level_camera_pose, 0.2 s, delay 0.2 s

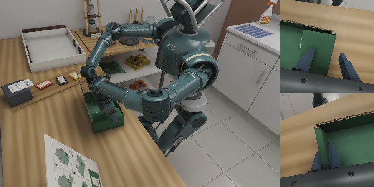R -158 772 886, 35 92 15, 39 0 -92, 9. L -81 701 670, 25 96 11, 38 1 -92, 56. Base. Camera 1614, 5 64 77, 100 -7 0
R461693472535592515539500408009 L480675418525596511538501408056 B500500500

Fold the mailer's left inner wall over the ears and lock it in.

R462697472542589518540499408008 L481683423540590517538501408056
